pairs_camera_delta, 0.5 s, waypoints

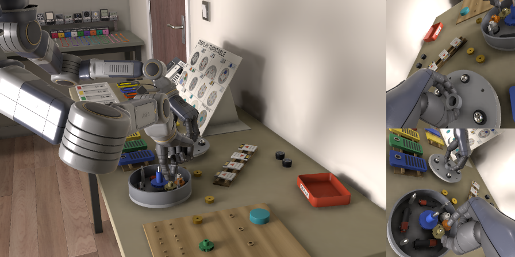R -56 111 1156, 2 93 36, 38 -34 86, 10, tips 15 29 125, 15 64 125, 6 44 74, -10 40 66, -21 39 60. L -31 37 1425, 2 93 37, -81 -20 55, 24, tips 13 -27 124, 24 -65 125, 5 -65 125, -10 -43 56, -22 -42 51. Base. Camera 596, -2 -93 -36

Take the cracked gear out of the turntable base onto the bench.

R: position x=-2 y=+13 z=+10 rotation rx=+0.0 ry=+0.0 rz=+0.0 grip=-1 thumb thumb_x=+0 thumb_y=+0 thumb_z=+0 index index_x=-1 index_y=+0 index_z=+0 middle middle_x=+0 middle_y=+0 middle_z=+0 little little_x=+0 little_y=+0 little_z=+0 | L: position x=+0 y=+0 z=+0 grip=-15 thumb thumb_x=+3 thumb_y=-28 thumb_z=-10 index index_x=-2 index_y=+13 index_z=-5 middle middle_x=+0 middle_y=+15 middle_z=-7 ring ring_x=+0 ring_y=+0 ring_z=+0 little little_x=+1 little_y=+1 little_z=+1 | base forward=+0 left=+0 turn_left=+0.0
